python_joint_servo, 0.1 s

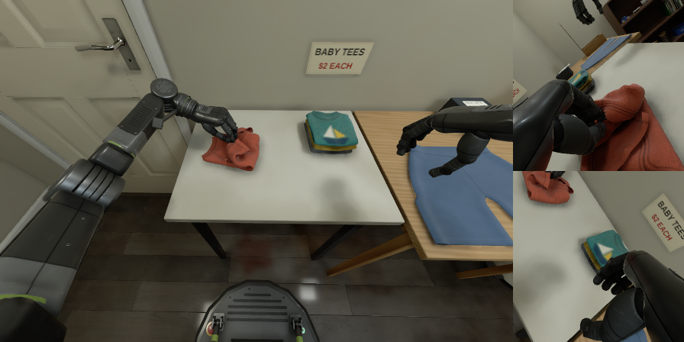R joints 83 88 -46 126 -81 75 -170, 401 -321 964, 0 0 -100, 87 50 0, 49, tips 15 15 124, 21 79 125, 4 79 125, -13 79 122, -27 82 109. L joints 77 24 -51 52 119 -88 -81, 589 95 827, -10 -45 -89, 18 87 -46, 0, tips 16 -49 121, 21 -59 126, 3 -53 124, -13 -49 122, -28 -51 109. Torso joints 169. Base. Camera 167 0 1239, 59 1 -80, 1 -100 0
right.servo_j([1.445, 1.542, -0.797, 2.192, -1.408, 1.307, -2.974])
right.gripper.move(0.049)
right.move_thumb(0.015, 0.015, 0.124)
right.move_index(0.021, 0.079, 0.125)
right.move_middle(0.004, 0.079, 0.125)
right.move_ring(-0.013, 0.079, 0.122)
right.move_little(-0.027, 0.082, 0.109)
left.servo_j([1.344, 0.427, -0.884, 0.900, 2.073, -1.542, -1.412])
left.gripper.move(0.000)
left.move_thumb(0.016, -0.049, 0.121)
left.move_index(0.021, -0.059, 0.126)
left.move_middle(0.003, -0.053, 0.124)
left.move_ring(-0.013, -0.049, 0.122)
left.move_little(-0.028, -0.051, 0.109)
torso.move(0.169)
base.move(0.000, 0.000, 0.000)

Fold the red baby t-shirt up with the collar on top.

left.servo_j([1.367, 0.435, -0.912, 0.936, 2.028, -1.533, -1.372])
left.move_thumb(0.016, -0.051, 0.120)
left.move_index(0.020, -0.049, 0.122)
left.move_middle(0.004, -0.053, 0.123)
left.move_ring(-0.013, -0.055, 0.122)
left.move_little(-0.028, -0.056, 0.109)
